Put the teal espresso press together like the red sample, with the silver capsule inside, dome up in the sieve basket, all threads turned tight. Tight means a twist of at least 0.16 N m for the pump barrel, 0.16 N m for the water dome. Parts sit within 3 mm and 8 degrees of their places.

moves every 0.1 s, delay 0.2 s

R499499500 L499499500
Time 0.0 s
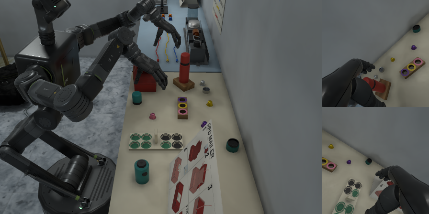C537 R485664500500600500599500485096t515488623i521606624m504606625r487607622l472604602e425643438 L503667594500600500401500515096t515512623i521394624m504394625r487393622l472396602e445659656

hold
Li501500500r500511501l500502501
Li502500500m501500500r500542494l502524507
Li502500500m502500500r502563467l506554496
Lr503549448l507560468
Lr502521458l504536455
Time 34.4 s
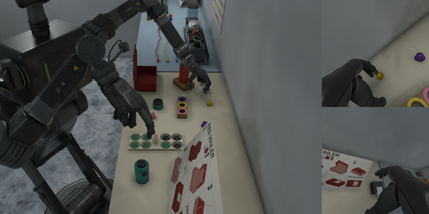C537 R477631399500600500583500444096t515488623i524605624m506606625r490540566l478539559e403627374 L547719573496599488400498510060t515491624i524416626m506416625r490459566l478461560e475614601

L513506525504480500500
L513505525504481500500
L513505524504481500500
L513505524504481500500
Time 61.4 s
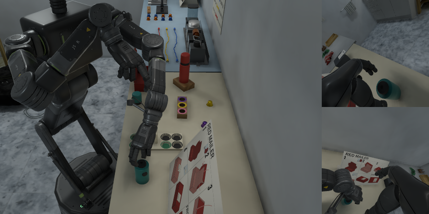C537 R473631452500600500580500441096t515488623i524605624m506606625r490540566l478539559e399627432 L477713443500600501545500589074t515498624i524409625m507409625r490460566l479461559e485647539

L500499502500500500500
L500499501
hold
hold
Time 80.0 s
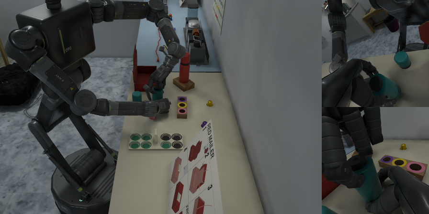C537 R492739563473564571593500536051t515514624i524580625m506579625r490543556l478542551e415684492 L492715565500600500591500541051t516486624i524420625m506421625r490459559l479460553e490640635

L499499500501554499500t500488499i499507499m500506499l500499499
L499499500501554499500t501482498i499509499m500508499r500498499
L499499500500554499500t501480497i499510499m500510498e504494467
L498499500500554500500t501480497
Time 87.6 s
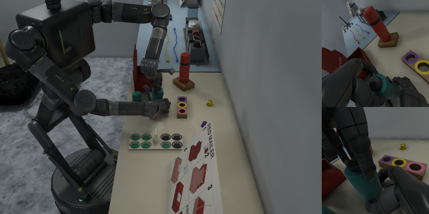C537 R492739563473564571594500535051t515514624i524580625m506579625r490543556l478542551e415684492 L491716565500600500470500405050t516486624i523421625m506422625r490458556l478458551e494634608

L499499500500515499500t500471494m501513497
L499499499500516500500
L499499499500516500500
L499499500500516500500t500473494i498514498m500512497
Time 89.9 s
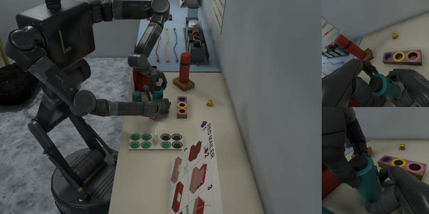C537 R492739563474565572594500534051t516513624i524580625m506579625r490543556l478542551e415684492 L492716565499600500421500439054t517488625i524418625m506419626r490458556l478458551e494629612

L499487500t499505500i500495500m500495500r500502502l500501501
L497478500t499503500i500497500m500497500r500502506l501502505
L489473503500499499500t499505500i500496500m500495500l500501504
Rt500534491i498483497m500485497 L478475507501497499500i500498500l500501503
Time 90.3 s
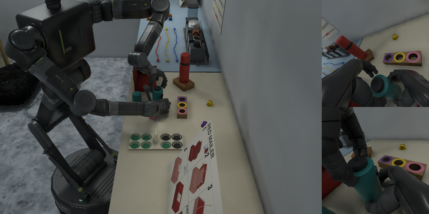C537 R493739563474565572594500535051t515513624i524580625m506579625r490543556l478542551e415684492 L491711565500600500420500439062t516492625i524414626m506415626r490460559l478460553e494626613

L465485512500494500500r500500502l500500502
L456497515500491500500r500500502
L454511516500490500500r500500502l501500502
L458522513500490500500r500500502e501518477
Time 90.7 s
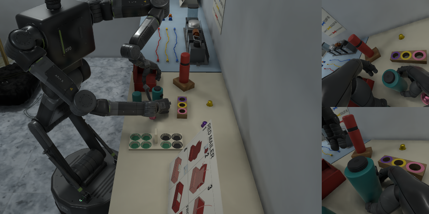C537 R492739563474565572594500535051t515514624i523580625m506579626r490543556l478542551e415684492 L479705570500600500426500433068t515495625i524412626m506412626r490460563l478460556e494625613

L466531511500491501500r500500502l500500502e499516473
L476534508501493500500r500500502
L486530504501496500500l500500501
L493522502
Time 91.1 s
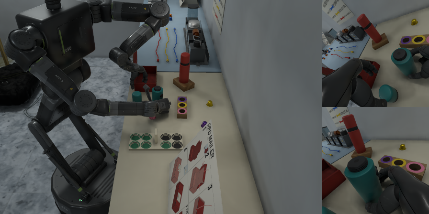C537 R492739563474564572594500535051t515514624i523580625m506579626r490543556l478542551e415684492 L465717575501600500434500425068t515495625i524412626m506412626r490460566l478460559e494634603

L497512501
Ll501501501
hold
hold
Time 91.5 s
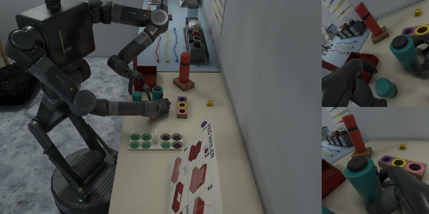C537 R492739563474565572594500535051t515513624i523580625m506579626r490543556l478542551e415684492 L463723575500600500436501424068t515495625i524412626m506412626r490460566l478461559e493639602

hold
hold
L500499499
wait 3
L499503500499499500500
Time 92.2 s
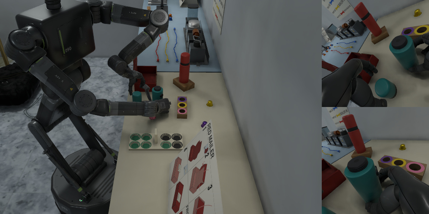C537 R492739563474565572594500535051t515513624i523580625m506579626r490543556l478542551e415684492 L464723575500600500435501424068t515495625i524412626m506412626r490460566l479461560e493639602

L499508500t500499500i500502500m500503500
L499513500t500496500i500504500m500504500
L498515499500499500500
L498514499t500501500i500500499m500501500
L499511499t500492500i500504500m500505499r500500499l500499499
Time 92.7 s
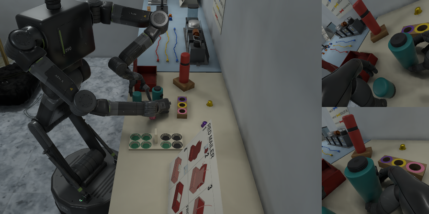C537 R492739563474565572594500535051t515513624i523580625m506579626r490543556l478542551e415684492 L464727575500600500436500423063t515493625i524415626m506415626r490460566l479461560e493642601

L499506500t500499500i500502500m500502500r501500500
L499503500t500494499i500508500m500507500r501500500
Lt500492499i500510500m500505500r500500501l500500501
Lt500490500i500505500m500505500r499500500
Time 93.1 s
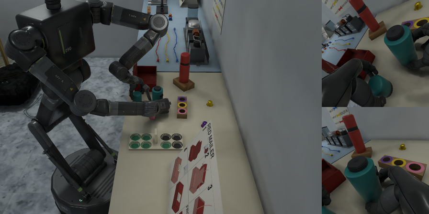C537 R492739563474565572594500535051t515513624i523580625m506579626r490543556l478542551e415684492 L464732575500600500437500423056t515489625i524418625m506418625r490460566l479460559e492645601

Lt500496500i500505500m500505500
Lt500498500i500502500m500501500
Lt501482496i499510498m500509497r500500498l500500498
L498493500t503465490i498517496m500516495r500500497
L499483500t504457485i498522494m500520493r500500497l501500497
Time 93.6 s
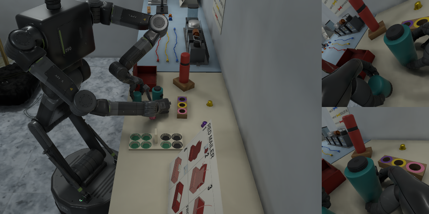C537 R492739563474565572594500535051t515514624i523580625m506579626r490543556l478542551e415684492 L464732575500600500437500423045t515484624i524425626m506423625r490460566l479461560e492645601

L501470498501499500500r500500497
L505459497501496500500t504458485i497523494m499522493r500500497l501499498
L509453496500493500500t504461487i497521495m499520494r500500497l501500498
L512450495500491500500t503466490i497518496m499517495r500500497l500500498e503462513
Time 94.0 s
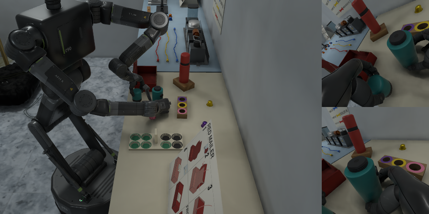C537 R492739563474565572594500535051t515513624i523580625m506579626r490543556l478542551e415684492 L464723575500600500438500422041t515481624i525426625m507424625r490460562l479460557e494638603

L515451494500490500500t503472493i498514497m500514496l500500498e500454509
L519453492500489500500t502478495i498511498m500511497r500499497l500500498e498454510
L526460489501489500500t502482497i499509499m500509498l500499498
L534471486501489500500t501484497m500507498r500499498l500499498e496472506
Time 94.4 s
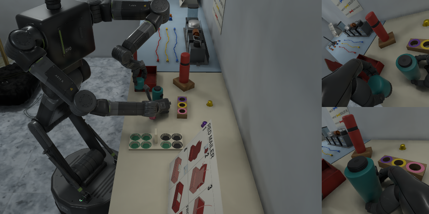C537 R492739563474565572594500535051t515514624i523580625m506579626r490543556l478542551e415684492 L470703573500600500448500414042t515482624i524426625m506425625r490460559l479460554e494620608

L540483485500490500500i499509498r500499499e496478501
L542493484500491500500t501480496i499510498m500509498r500499499l500499499e498489497
L533502487500493500500t502475494i498513497m500512497r500499499e500501494
L516512493t502470492i498515497m500514496r500499499
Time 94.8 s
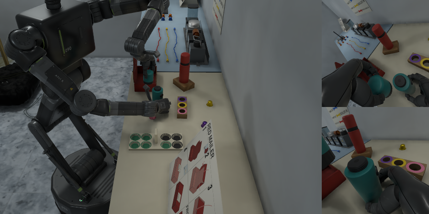C537 R492739563474565572594500535051t515514624i523580625m506579626r490543556l478542551e415684492 L485693567499600500462500407043t515483624i524426626m506424625r490459557l478459552e493612609

L503514498r499498499
hold
hold
L499499499500500499500t502472493
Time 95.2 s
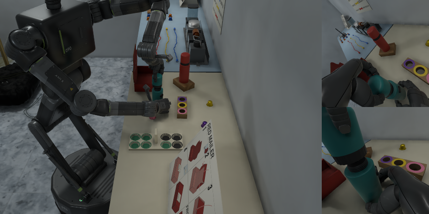C537 R492739563474565572594500535051t515513624i523580625m506579626r490543556l478542551e415684492 L492698565499600500466500406042t515482624i524426626m506425625r490457556l478458551e493614607

L499499499
Lt502475494i498513497m500512497
L500501500t502476495m500511497
L501503500500499499500t501477495i499512497
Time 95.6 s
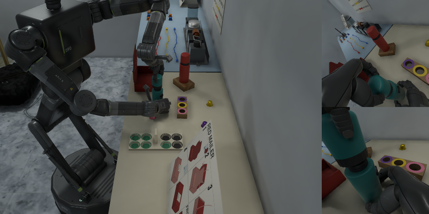C537 R492739563474565572594500535051t515514624i523580625m506579626r490543556l478542551e415684492 L492698564500600500466500406042t515482624i524426626m506425625r489457556l478458551e493614607

L500503500500493499500t501478495i499512498
L499502500500487500500t502477495
L499502500500483500500t502475495
L499502500500482500500t502474494i498513497m500512497
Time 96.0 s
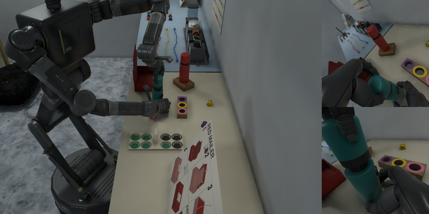C537 R492739563474565572594500535051t515514624i523580625m506579626r490543556l478542551e415684492 L493699565500600500473500404042t515483624i524426625m506425625r489457556l478458551e493616607

L498502500500482500500
L498502500500482500500t502475494
L499502500500482500500
L499501500500483500500
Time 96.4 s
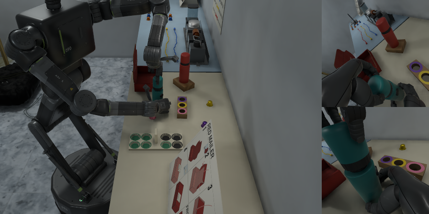C537 R492739563474565572594500535051t515514624i523580625m506579626r490543556l478542551e415684492 L493701565500600500498500400042t515483624i524426626m506425625r489457556l478458551e494619606

L499500500500489500500
L499500500500495500500
hold
Rt502534492i499483498m499484496
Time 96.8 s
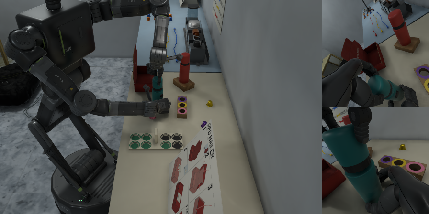C537 R492739563473565572594500535051t514514624i523580625m506579626r490543556l478542551e415684492 L493701565500600500517500402042t514482624i524426625m506424625r489457556l478458551e494620607

hold
L499500499500507499500t503486498i499507499m500507498
L499500499500522499500t500499500i500501500m500501500
Rt502533492i499483497 L499500499500537500500t499500500i500501500m500500501e499491498
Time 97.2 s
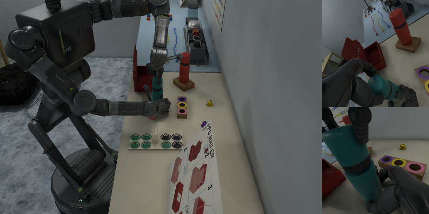C537 R492739563473565572594500535051t514514624i524580626m506579626r490543556l478542551e415684492 L493701565500600500515500401043t514483624i524426625m506424625r489457556l478458551e494620607

L499500499500547500500i500501500m500501500
L498500498500552500500t501497500r500503507l501502507
Rt503534492 L498500499500553500500t502491499i499504499m500504498r501503509l501503508e498486511
L498499499500553500500t502485498i499507499m500507498r500501505l501501504
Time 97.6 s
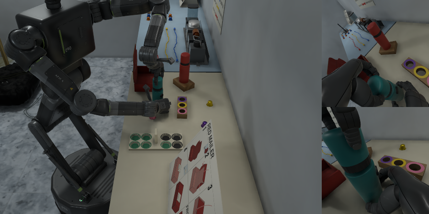C537 R493739563474564572594500535051t515514624i524580626m506579626r490543556l478542551e415683492 L493701564500600500455500411045t514484624i524425626m506423626r490458558l478459553e493616607

L498499499500553500500t501479496i499510498m500510497r500499498l500499498e498495528
L497499499500553500500t501478495i499511498m500510497r500500497l501500497e498511543
L498499499500552500500t500480496i499510498r500500497l501499498e495522556
L498499500499550500500t500489498i499505499m500505499r500500499e489523562
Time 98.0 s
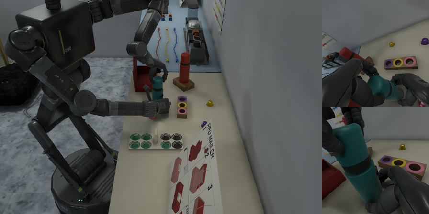C537 R493739563474565572594500535051t515514624i524580626m506579626r490543556l478542551e415684492 L492702564499600500406499467042t515482624i524426625m506424625r490459561l479460555e493614619

L498499500499545499500t500499500i500501500m500501500r500500501l500500501e485520559
L498499500499534499500t500501500i500499500m500499500e485517547
L499499500500517499500t500501500i500498500m500498500
Rt502535491i499482497m500483496 L500499499500498500500t500502500i500498500m500498500l500500501
